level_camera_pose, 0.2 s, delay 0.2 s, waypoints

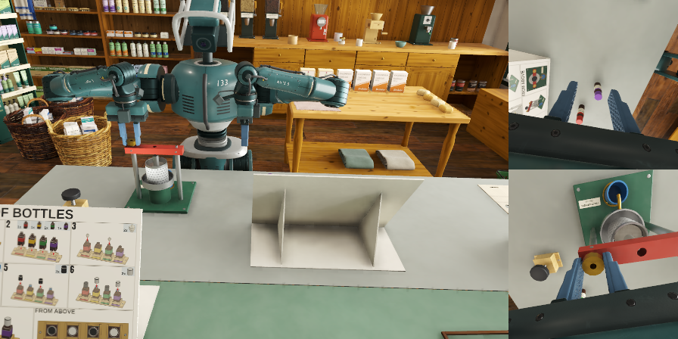R -372 462 1025, 0 100 0, 100 0 5, 29. L -17 455 1048, 0 100 -1, 1 1 100, 46. Base. Camera 688, 1 47 88, 100 -3 0
R407616506500600500600500505029 L496614512500600499501501600046 B500500500

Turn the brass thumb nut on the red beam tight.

R407616506500600500566500425000 L496614512499600500501500600046
